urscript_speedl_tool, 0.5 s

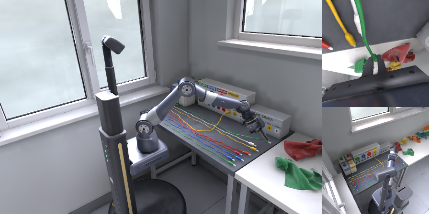R 543 747 1088, 50 75 -44, 68 -1 74, 14. Base. Camera 812, -3 42 91, 100 6 0

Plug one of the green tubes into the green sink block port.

speedl(in_tool([-0.160, -0.094, 0.006, -0.65, 0.00, -0.72]), a=5)
rq_move(255)
set_base([0.000, 0.000, 0.000])
